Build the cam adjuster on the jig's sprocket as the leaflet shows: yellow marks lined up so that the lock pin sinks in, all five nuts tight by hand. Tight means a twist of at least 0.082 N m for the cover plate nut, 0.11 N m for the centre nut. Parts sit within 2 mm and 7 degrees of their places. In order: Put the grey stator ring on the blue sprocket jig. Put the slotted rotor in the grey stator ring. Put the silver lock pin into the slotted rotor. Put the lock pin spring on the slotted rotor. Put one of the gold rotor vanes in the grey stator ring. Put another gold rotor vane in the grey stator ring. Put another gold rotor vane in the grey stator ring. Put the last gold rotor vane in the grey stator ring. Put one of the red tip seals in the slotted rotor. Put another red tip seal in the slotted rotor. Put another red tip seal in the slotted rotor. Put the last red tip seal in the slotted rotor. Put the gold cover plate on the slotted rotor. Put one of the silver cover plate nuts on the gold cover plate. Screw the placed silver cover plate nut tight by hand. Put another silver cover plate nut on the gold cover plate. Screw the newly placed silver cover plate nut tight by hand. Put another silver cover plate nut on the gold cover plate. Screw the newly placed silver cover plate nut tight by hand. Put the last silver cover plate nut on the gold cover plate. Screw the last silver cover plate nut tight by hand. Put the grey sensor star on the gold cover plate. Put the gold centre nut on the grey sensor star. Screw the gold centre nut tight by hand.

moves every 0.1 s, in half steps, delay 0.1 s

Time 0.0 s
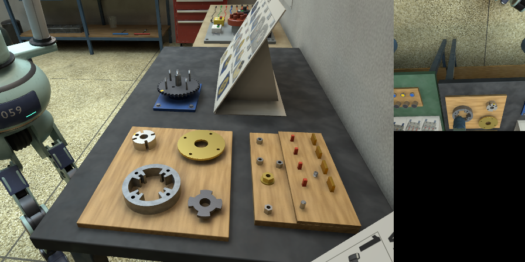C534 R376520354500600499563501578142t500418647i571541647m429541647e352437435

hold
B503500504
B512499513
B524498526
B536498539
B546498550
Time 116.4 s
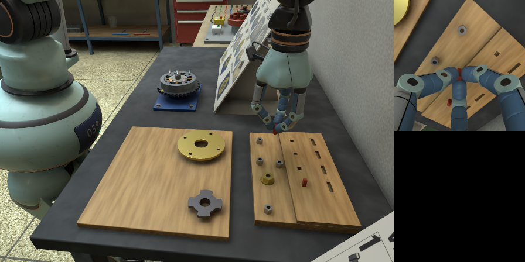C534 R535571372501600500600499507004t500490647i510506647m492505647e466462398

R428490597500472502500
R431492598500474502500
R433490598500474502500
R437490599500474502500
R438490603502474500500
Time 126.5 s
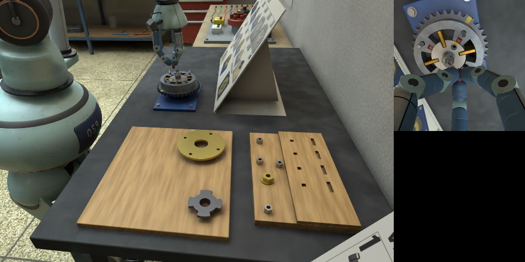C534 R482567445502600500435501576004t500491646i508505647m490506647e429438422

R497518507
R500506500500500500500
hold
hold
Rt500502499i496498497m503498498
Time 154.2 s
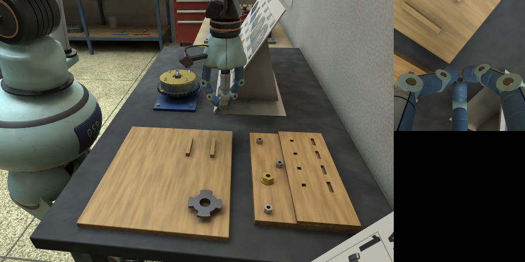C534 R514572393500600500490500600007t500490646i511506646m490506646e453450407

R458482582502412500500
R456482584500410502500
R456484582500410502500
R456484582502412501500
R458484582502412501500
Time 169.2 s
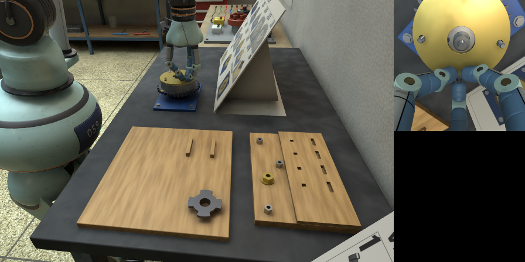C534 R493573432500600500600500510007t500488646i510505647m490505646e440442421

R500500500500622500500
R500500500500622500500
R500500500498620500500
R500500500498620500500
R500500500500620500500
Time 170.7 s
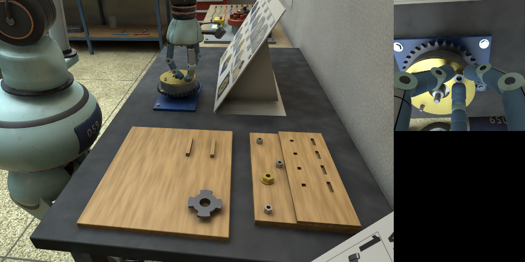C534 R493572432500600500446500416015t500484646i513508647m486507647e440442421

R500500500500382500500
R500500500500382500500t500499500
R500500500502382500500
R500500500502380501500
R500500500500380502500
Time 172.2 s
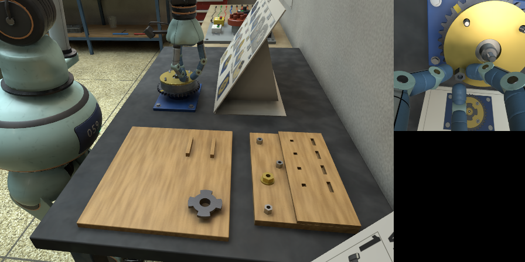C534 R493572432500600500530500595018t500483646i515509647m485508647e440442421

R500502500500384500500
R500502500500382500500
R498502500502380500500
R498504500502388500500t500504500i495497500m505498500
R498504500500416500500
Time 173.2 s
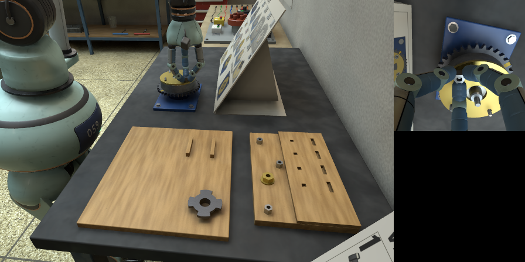C534 R493573432500600500410500543009t500487647i511506648m489506647e440442421

R500500500500510500500t500510494i485492491m514492492
R500498500500550500500t500511494i484491490m515491491
R500498500500594500500i485491491
R500498500498616500500m514492492
R500498500498620500500i485492491
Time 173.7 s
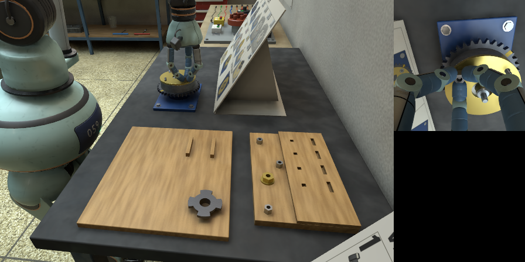C534 R493573432500600500431500572007t500488647i510506647m491506646e440442421

R500498500498622500500
R500498500500620500500
R500498500500622498500
R500498500498620500500
R500498500498620500500
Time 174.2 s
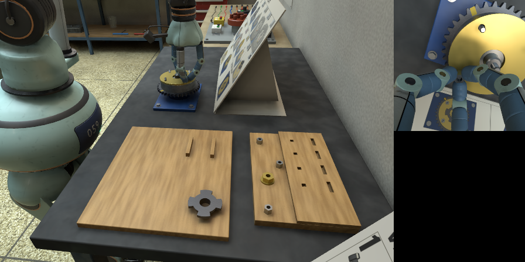C534 R493573432500600500535500594007t500488647i510506647m491506647e440442421

R500498500498624500500
R500498500500620500500
R500498500500620500500
R500498500498620500500
R500498500498622500500
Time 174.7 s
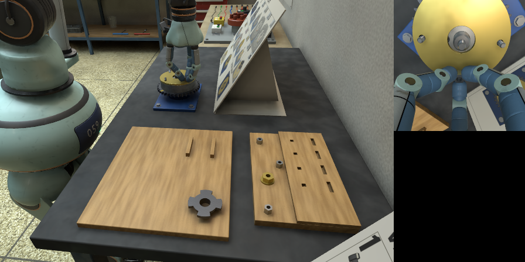C534 R493573432500600500600500509007t500488647i510506647m491506647e440442421

R500498500498620499500
R500498500500620498500
R500498500500622500500
R500498500500620500500
R500498500498620500500
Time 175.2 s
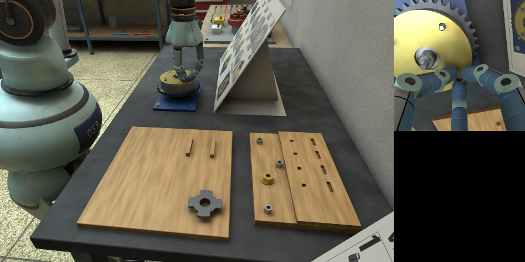C534 R493573432500600500551500414007t500488647i510506647m491506647e440442421

R500498500498622500500
R500498500498620500500
R500496500498620499500t500508496i489494494m511494494
R502496500498624499500t500503499i496498498m504498498
R502496500500608500500t500499500i501501500m499500500
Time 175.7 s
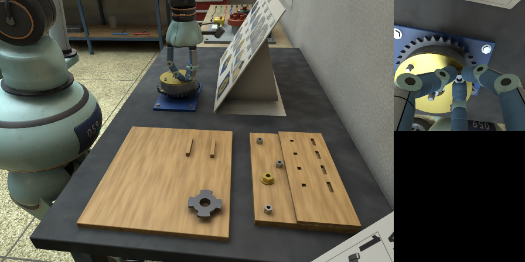C534 R493573432500600500446500416007t500488647i510506647m490506647e440442421

R502494500500524500500t500497500i503502500m497501500
R501494498500432500500t500495499i504502499m496502499
R500496498500392500500t500495500i504502500m496502499
R500500500502384500500t500497500
R500500500502384500500m499501500
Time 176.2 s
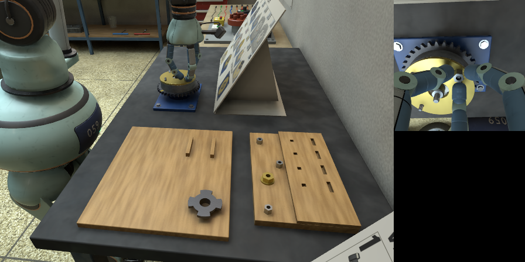C534 R493572432500600500456500410018t500483647i514508647m485508647e440442421

R500500500500382500500
R500500500500380500500
R500502500500384502500
R500500500502380501500
R500500500502384501500
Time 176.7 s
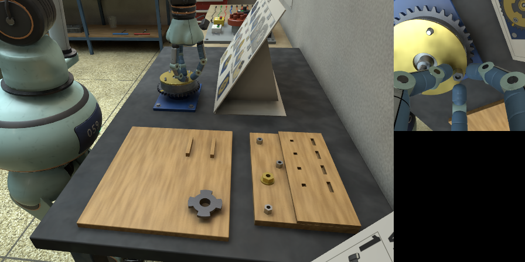C534 R493572432500600500551500414019t500482647i515509647m485509647e440442421

R500500500502382500500
R500500500502382500500
R500500500500382500500
R500500500500380500500
R500500500502384500500
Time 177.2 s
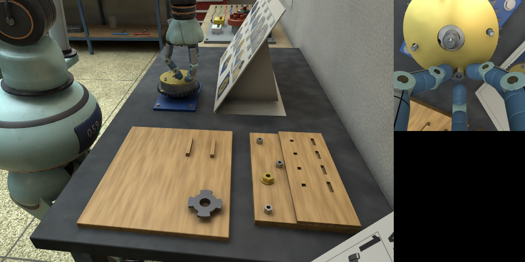C534 R493572432500600500600500506019t500482647i515509647m485509647e440442421

R500500500502384500500
R500500500500382500500
R500500500500380500500
R500500500500382502500
R500500500500384500500
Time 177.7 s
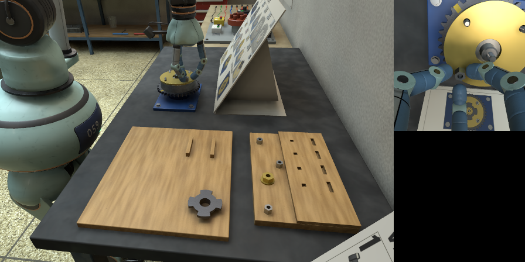C534 R493572432500600500541500591019t500482647i515509647m485509647e440442421

R500500500502384500500
R498500500502380500500
R498504500500380500500
R500504502500388500500t500505500i495497500m504497500
R500504502500414500500
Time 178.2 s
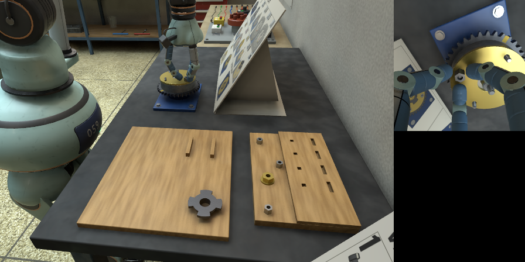C534 R493573432500600500438500578019t500482647i515509647m485509647e440442421

R500502500500446500500t500505500i494497499m504497500
R500500500500476500500t500505500m505497500
Rt500501500i499500499
Rt500503498i494496497m505497497
Rt500507496i489493494m509495494
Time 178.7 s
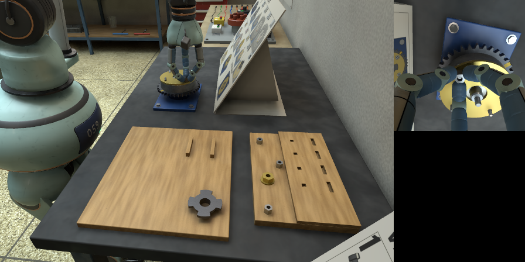C534 R493573432500600500410500543009t500488647i511507647m489506648e440442421

R500500500500508500500i488493494m509495494
R500500500500550500500
R500498500500596500500
R500498500500616500500t500507496m509495494
R500498500498620500500t500509496i488493493m511494494
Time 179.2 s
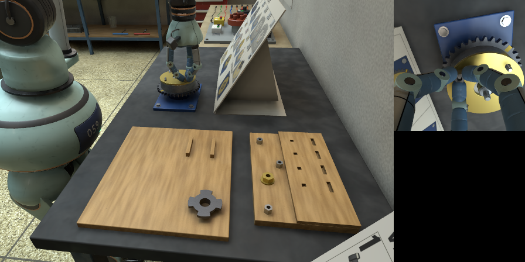C534 R493573432500600500440500580007t500488646i510506647m490506646e440442421

R500498500498620500500t500510495i486492492m512493493
R500498500498620500500i486492491m513493492
R500498500500620500500
R500498500500622498500
R500498500498620499500
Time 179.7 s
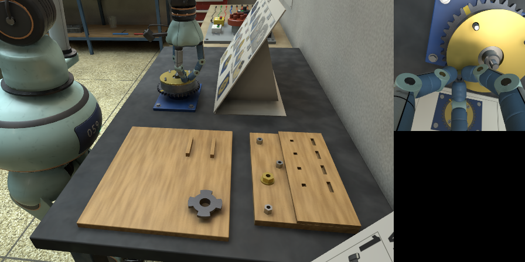C534 R493573432500600500546500589007t500488646i510505647m490505646e440442421

R500498500498620500500
R500498500500620500500
R500498500500618500500
R500498500500620500500
R500498500498620500500
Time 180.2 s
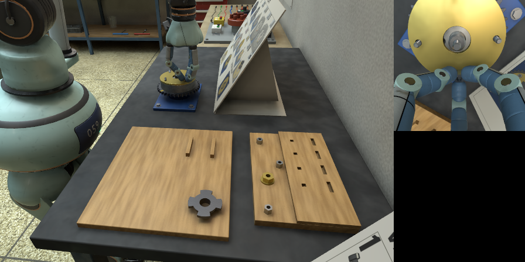C534 R493573432500600500600500499007t500488646i510505647m490505646e440442421

R500498500498622500500
R500498500498622500500
R500498500500624498500
R500498500498624499500
R500498500498622500500
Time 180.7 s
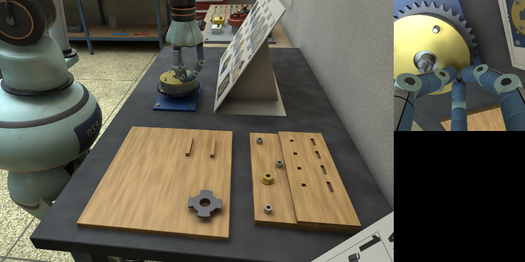C534 R493573432500600500530500405007t500488646i510505646m490505646e440442421

R500498500500620500500
R500498500500618498500
R500498500498620500500t500508496i490494494m510495494
R502496500498622500500t500503498i496498498m503498498
R502496500498612500500t500499500i501501500m499500500
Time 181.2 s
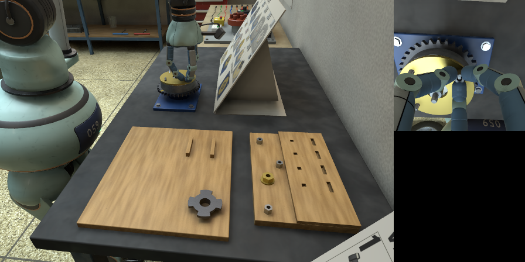C534 R493573432500600500436500423007t500488646i511505647m490506646e440442421

R500496500500572500500t500497500i502502500m497501500
Rt500495500i503503500m496501500
R500500500500504500500
Rt500498500i502502500
hold
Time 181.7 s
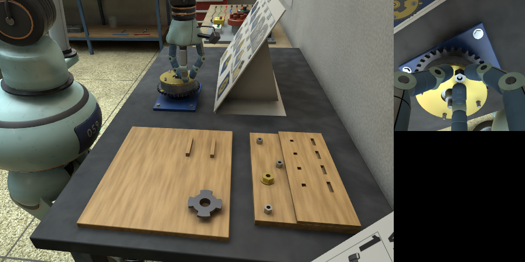C534 R493573432500600501410500457017t500483646i514508647m485508647e440442421

R500500498500492500500
R500498498500458500500
R500498498500420500500t500499500
R502498500500400500500
R502500500502396500500
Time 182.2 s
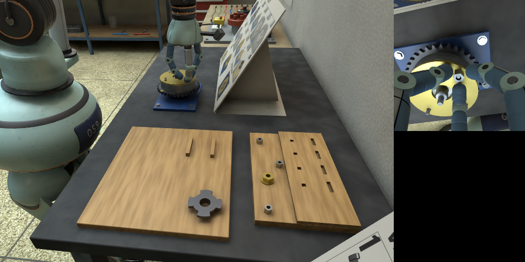C534 R493573432500600500433500426018t500483646i515509647m485509647e440442421

R500500500502394500500
R498502500500396500500
R499504502500394500500
R499504502502404500500
R498502500502440500500
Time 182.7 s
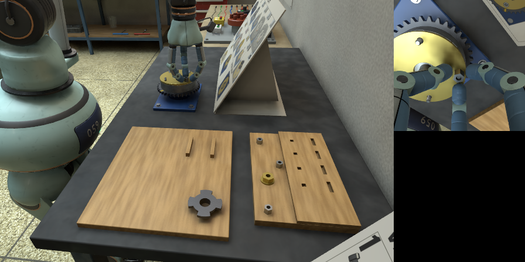C534 R493573432500600500525500403019t500482646i515509647m485509647e440442421

R500502498500478500500t500505500i495497500m505497500
hold
R500500500t500505500i495497500m505497500
Rt500505500i495497499m505497499
Rt500501500i498499499m502499499
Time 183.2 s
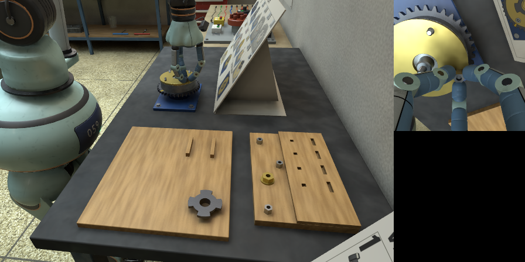C534 R493573432500600500542500409009t500487647i511506648m490506647e440442421

Rt500507496i490494494m509495494
Rt500513492i482489488m517490488
Rt500518489i476486482m523487483
R500500500500504500500t500517490i477487483m522487485
R500498500500524500500t500511494i483490489m515491490
R500498500500544500500i484491490m515491491
R500498502500554500500
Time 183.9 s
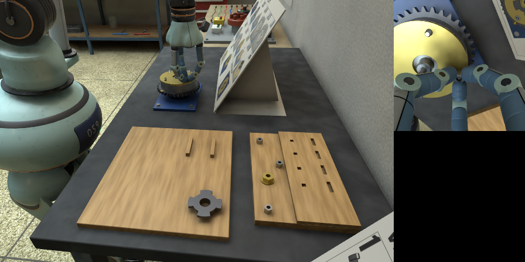C534 R493574432500600500535500406006t500488646i510505646m491506646e440442421

R500498502500556500500i483492490m514490491
R500498502500552500500
R500500500500546500500t500513493i480491488m516488489
R500500500500542500500t500515492i478490486m518486487
R500498502498538500500t500516491i476490484m518486486
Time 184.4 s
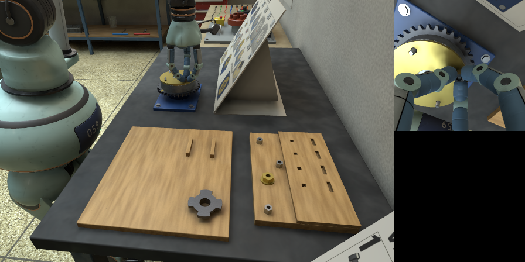C534 R492574432500600500487500401006t500488646i511504647m492507646e440442421

R500500502498534500500t500517490i475490483m519485485
R502500501500530500500
R502498500500528500500m518484485
R502500500500526500500
R500500500500526500500i474492483m517483485
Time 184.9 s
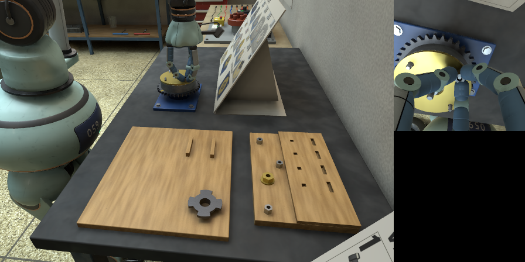C534 R492574432500600500455500411006t500489646i511504647m493507646e441442421

R500500500500522500500
R502500500500520500500
R502500500500520500500t501516491m517482486
R502500500500518500500
R500500500500518500500i473494483m516481485
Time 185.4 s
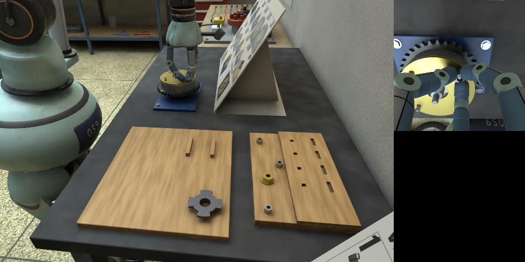C534 R493574432500600500440500420006t500488646i511503646m493508646e441442421

R500500500500516500500
R500500500500514500500
R502500500500514500500t501516491m516480485
R502500500500514500500
R500500500500514500500t501516491i472495483m515479485
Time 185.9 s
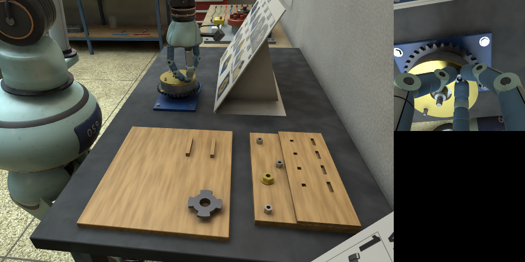C534 R493574432500600500430500429006t500488646i511504646m493508646e441442421

R500500500500512500500
hold
hold
R500500500500506500500t501517491i472496483m515478485
R500500500500510500500t501517491
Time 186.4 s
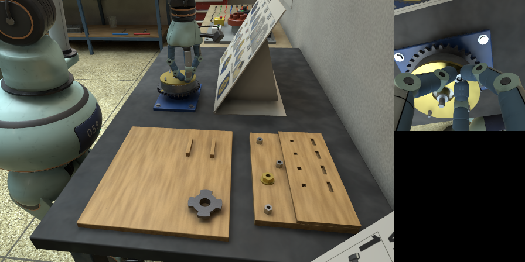C534 R493574432500600500424500435006t500488646i511504646m492507646e441442421

Rt501517491m515477485
Rt501517490
Rt501517490i471497483
Rt501517490m515477484
Rt501513493i479494487m514485488
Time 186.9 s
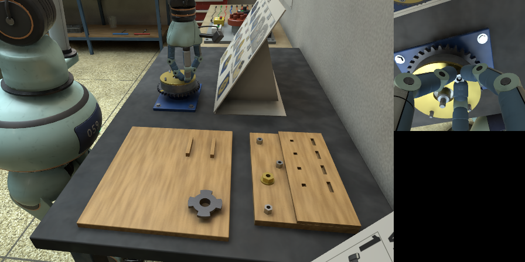C534 R493574432500600500422500437006t500488646i511504646m492507646e440442421

R500498502t500504498i492499497m504494497
Rt500499500i501500500m499500500
R500496500t500497500i502502500m497501500
R500496500t500495500i503502499m496501500
hold
Rt500499500
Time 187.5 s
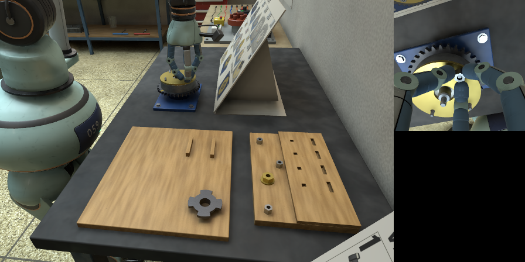C534 R493573432500600500422500438013t500485646i514505647m489509647e440442421

Ri501502500m497501500
Rt500500501m497500500
R501496498t500499500i500502500
R503474493500494500500t500499500
R507456484500482500500
R514468462500456500500
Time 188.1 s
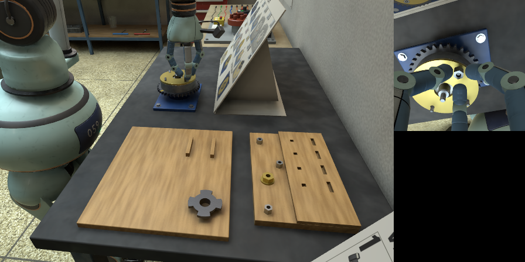C534 R493569431500600500424500435018t500483646i515508646m485509647e438441421

R521492442500432500500
R529506430500420500500
R528510428500416500500
R531512429500414500500
R531514431500414500500
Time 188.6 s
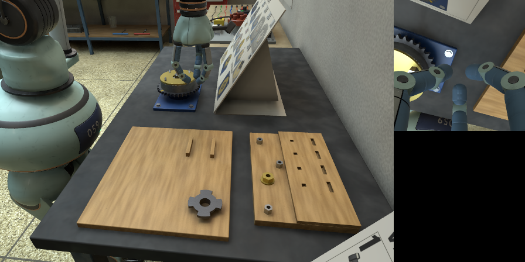C534 R500568415500600500480500402019t500483646i515508646m485509647e439442416

R536512434500416500500
R540512435500414500500
R543512439500414498500
R548514442501412498500
R553514445500414500500
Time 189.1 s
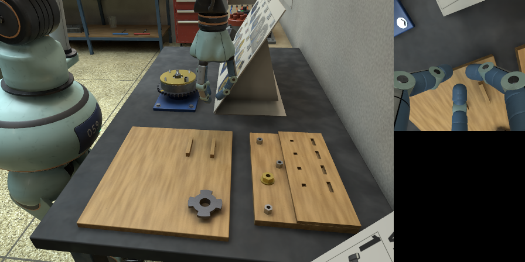C534 R512572396500600501563501422019t500483646i515508646m485509647e451448409

R558514447500414500500
R560512449500412498500
R560512451500414498500
R561514453500416498500
R560518457502420500500
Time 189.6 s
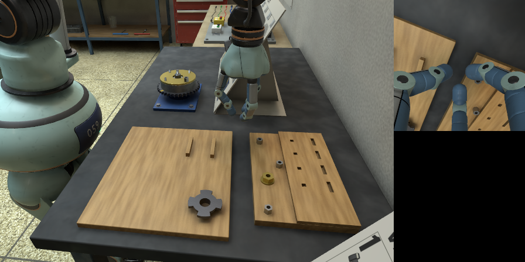C534 R526575383500600500598500482019t500482646i515508646m485509647e461456403

R546532467500438500500
R530544479500458498500
R514534491500480498500
R503516497
hold
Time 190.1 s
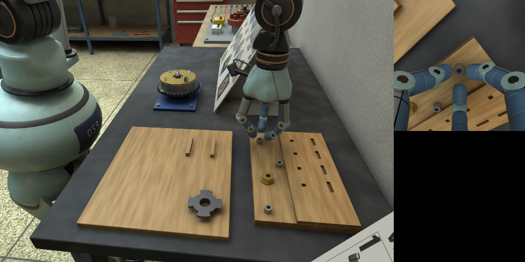C534 R535583377499600500597501524019t500482646i515508646m485509647e470466398

hold
R500500500
hold
R500502500
R500508500
R500516500
R500520500
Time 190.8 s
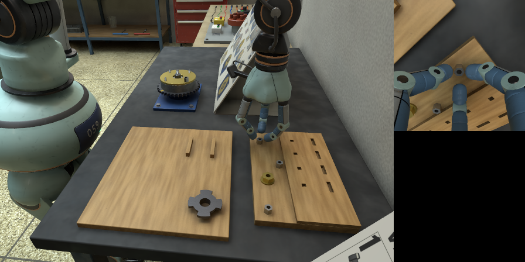C534 R535584377500600500597500524019t500482646i515508646m485509647e471467398

R500518500t500505500i496498500m504497500
hold
R500502500t500505500m504497500
Rt500505500i496498500m505497500
Rt500503500i496498500m505497500
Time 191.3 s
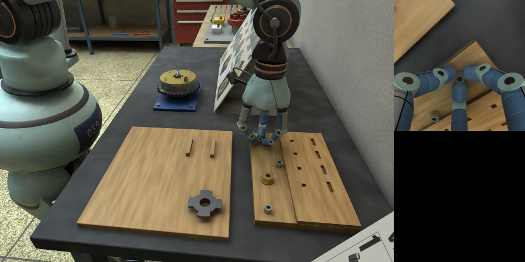C534 R535587377500600500597500524011t500487647i512507646m488507647e472469398

Rt500502498i496498498m504498497
Rt500506496i491495494m509495494
Rt500510494i487492491m513492491
R500498500t500510495
R498482500i488493493
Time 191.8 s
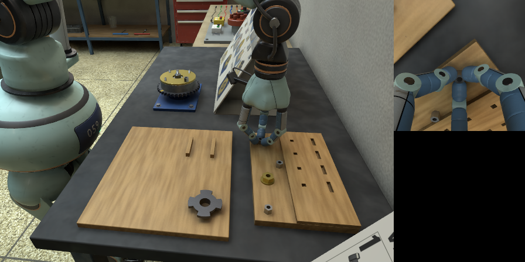C534 R535587377500600500597500524007t500488646i510506646m490506646e472469398

R495462503500494500500m513493492
R475450516500472500500
R452446532500448500500
R432458545500426500500
R424476553502412500500
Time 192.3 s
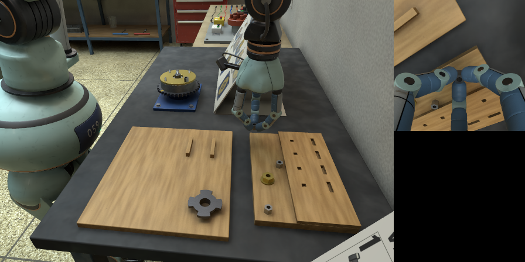C534 R530578380500600500591500542007t500489646i510506646m490505646e465460401

R427484558502408501500
R435486563500410502500
R438486568500408502500
R441486573500406502500
R447486574502408501500
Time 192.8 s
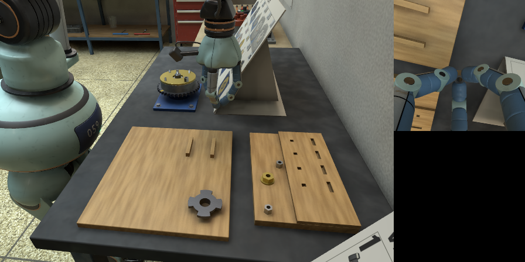C534 R511572396500600500529500596007t500489646i510505646m490505646e451448409

R450486575502408501500
R452488577502408500500
R455488578502410500500
R455486580500408502500
R457486580500410502500
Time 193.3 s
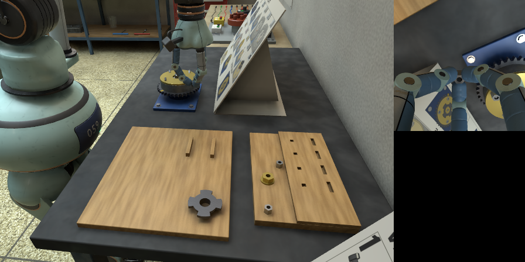C534 R496568419501600500439501579007t500489646i510505646m490505646e436441418

R457486580502408501500
R456486582502408501500
R457488580502410501500
R461492577502412501500
R467512561502430501500
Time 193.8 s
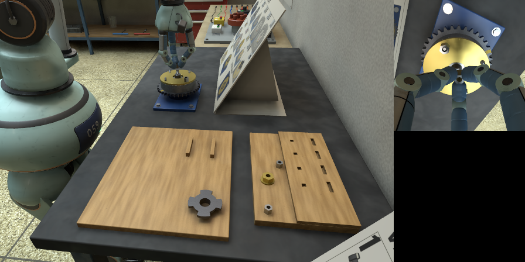C534 R485565439500600499401501514007t500489646i510505646m490505646e429438421

R477530542502452501500
R489530521502476501500
R497516505
R500506500
hold
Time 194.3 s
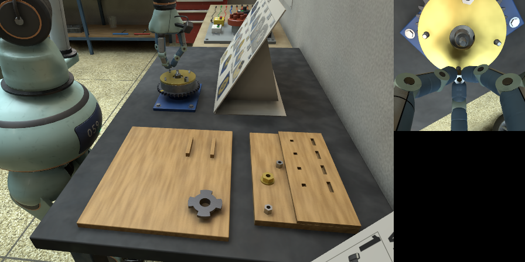C534 R480570449500600500403500475007t500489646i510505646m490505646e432439424

hold
R502502501500498500500
R502506501
R500510500
R500512500
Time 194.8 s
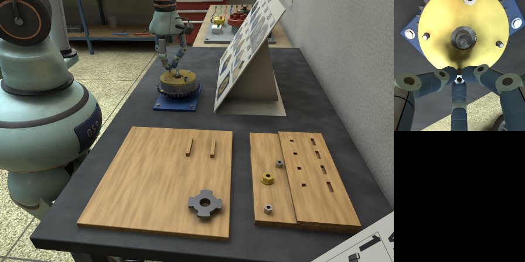C534 R480571449500600500403500475007t500489646i510505646m490505646e433439425

R500510500
R500506500
hold
hold
R500500500500548498500
